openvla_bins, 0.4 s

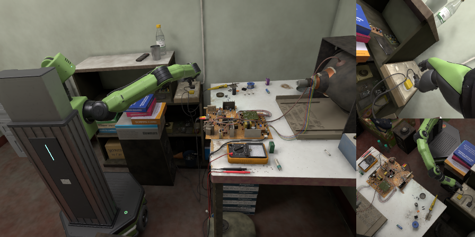R 87 -226 1488, 23 63 74, -38 -64 66, 49, tips 15 59 116, 24 125 114, 4 120 123, -10 40 66. Camera 1380, -10 -84 -53

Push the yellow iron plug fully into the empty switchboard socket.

127 128 125 126 123 130 128 128 128 128 128 128 128 128 128 128 128 128 128
